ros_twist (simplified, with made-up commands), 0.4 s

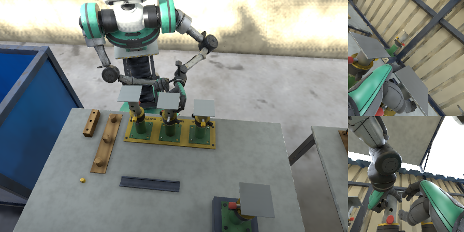R 455 136 225, 99 5 9, -7 -35 93, 31, tips 15 24 124, 24 70 125, 6 70 126, -10 40 66, -21 39 60. L 574 136 268, 59 -80 -14, -80 -60 2, 66, tips 15 -6 124, 24 -87 125, 6 -87 125, -10 -40 67, -21 -39 60. Base. Camera 1219 67 1074, -58 8 -81, 16 99 -1

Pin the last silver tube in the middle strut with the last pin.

right_twist: {linear: {x: 0.000, y: 0.000, z: 0.000}, angular: {x: 0.00, y: 0.00, z: 0.00}}
right_gripper: {position: 0.031}
right_thumb: {thumb_x: 0.000, thumb_y: -0.002, thumb_z: 0.000}
right_index: {index_x: -0.001, index_y: 0.003, index_z: 0.000}
right_middle: {middle_x: 0.000, middle_y: 0.002, middle_z: -0.001}
right_ring: {ring_x: 0.000, ring_y: 0.000, ring_z: 0.000}
right_little: {little_x: 0.000, little_y: 0.000, little_z: 0.000}
left_twist: {linear: {x: -0.066, y: 0.094, z: 0.018}, angular: {x: 0.13, y: 0.03, z: 0.00}}
left_gripper: {position: 0.066}
left_thumb: {thumb_x: 0.000, thumb_y: 0.000, thumb_z: 0.000}
left_index: {index_x: 0.000, index_y: 0.000, index_z: 0.000}
left_middle: {middle_x: 0.000, middle_y: 0.000, middle_z: 0.000}
left_ring: {ring_x: 0.000, ring_y: 0.000, ring_z: 0.000}
left_little: {little_x: 0.000, little_y: 0.000, little_z: 0.000}
cmd_vel: {linear: {x: 0.000, y: 0.000}, angular: {z: 0.000}}
